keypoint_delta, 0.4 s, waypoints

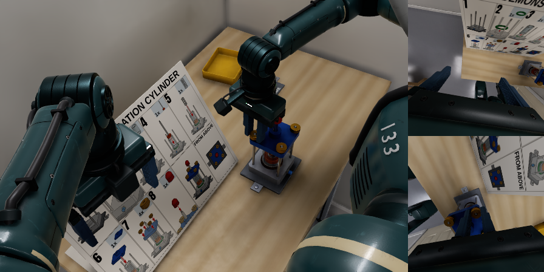R 71 647 556, 0 100 0, -73 0 68, 22. L -150 479 281, 0 100 0, 64 0 77, 110. Base. Camera 794, -5 76 65, 100 6 0

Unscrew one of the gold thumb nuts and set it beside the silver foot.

R501499499488501536509501471 L500500500 B500500500
